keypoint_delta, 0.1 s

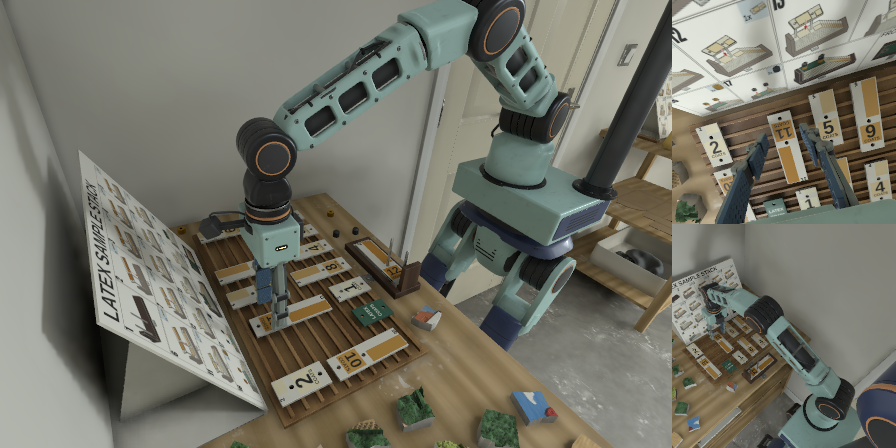R -79 474 465, 0 100 0, -50 0 86, 55. Base. Camera 533, 4 55 84, 100 -7 0

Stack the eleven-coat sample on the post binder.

R501513499499501500499501500 B500500500
